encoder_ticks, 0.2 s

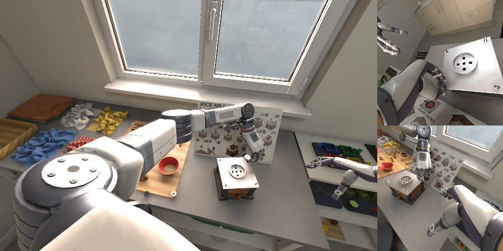R joints 54 21 -39 59 82 -78 -26, 632 -102 223, -34 26 -90, 61 79 0, 96, tips 15 -12 123, 21 106 124, 4 106 125, -13 107 122, -28 104 102. L joints 63 22 -69 43 103 -78 -94, 619 153 129, 0 0 -100, 26 97 0, 18, tips 14 -30 124, 23 -62 125, 7 -63 125, -10 -43 56, -22 -42 51. Torso joints 888. Base. Camera 111 55 754, 53 49 -69, 68 -74 0
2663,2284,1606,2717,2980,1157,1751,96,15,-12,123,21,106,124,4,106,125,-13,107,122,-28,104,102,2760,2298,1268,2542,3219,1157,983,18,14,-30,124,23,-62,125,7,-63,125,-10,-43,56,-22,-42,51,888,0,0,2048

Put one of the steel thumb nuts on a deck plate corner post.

2662,2285,1606,2721,2980,1157,1754,96,15,-12,123,21,106,124,4,106,125,-13,107,122,-28,104,102,2739,2361,1257,2657,3216,1262,1141,19,14,-28,124,23,-64,125,7,-65,125,-10,-43,56,-21,-42,51,887,0,0,2048
